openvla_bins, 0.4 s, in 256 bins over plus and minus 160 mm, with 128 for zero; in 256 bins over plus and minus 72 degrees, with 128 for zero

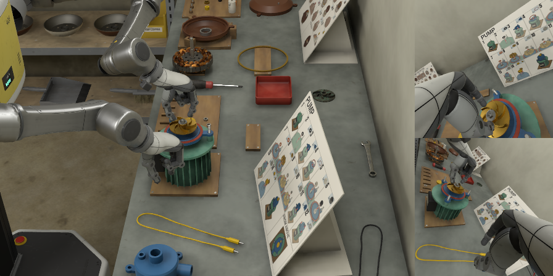R -103 85 1617, 4 80 59, 76 -41 51, 13, tips 15 30 134, 16 71 135, 7 47 81, -11 43 72. L -69 -64 1853, 6 80 60, -94 25 -24, 19, tips 14 -25 134, 16 -73 136, 7 -47 80, -10 -44 72. Base. Camera 1246, -4 -81 -59

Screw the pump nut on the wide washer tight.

128 128 128 128 128 128 32 128 128 128 128 128 128 128 128 128 128 128 128 128 131 130 128 123 124 0 129 121 126 129 135 126 128 128 127 128 128 127 128 128 128
